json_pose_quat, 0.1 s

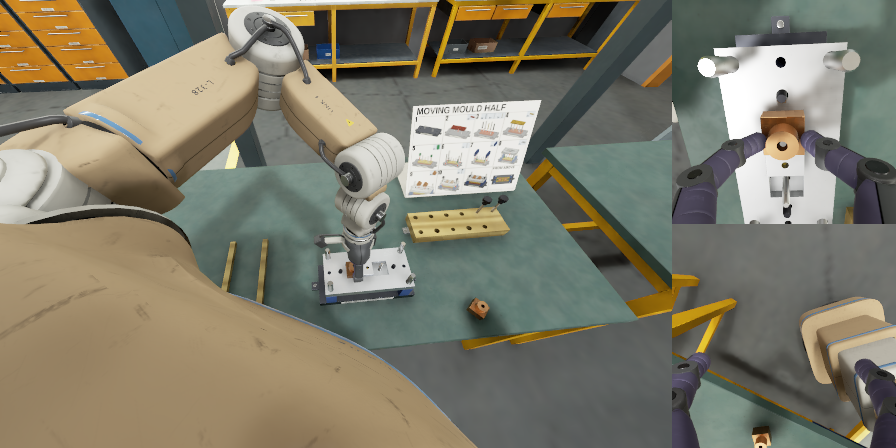R 288 -419 172, 0 0 -100, -94 34 0, 123, tips 0 -70 146, 0 69 147. L 293 140 117, 0 -2 -100, 76 65 -1, 28, tips 0 22 146, 0 -22 147. Base. Head 35 55. Camera 75 39 632, 47 33 -82, 58 -82 0
{"right": {"position": [0.288, -0.419, 0.172], "rotation": [0.001, -0.574, 0.819, 0.002], "gripper": 0.123, "thumb": [0.000, -0.070, 0.146], "index": [0.000, 0.069, 0.147]}, "left": {"position": [0.293, 0.140, 0.117], "rotation": [0.004, 0.417, 0.909, -0.007], "gripper": 0.028, "thumb": [0.000, 0.022, 0.146], "index": [0.000, -0.022, 0.147]}, "base": [0.000, 0.000, 0.000], "head": [0.616, 0.959]}

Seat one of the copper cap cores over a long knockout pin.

{"right": {"index": [0.000, 0.070, 0.147]}, "left": {"position": [0.293, 0.140, 0.109], "rotation": [0.003, 0.418, 0.909, -0.007], "gripper": 0.026}}
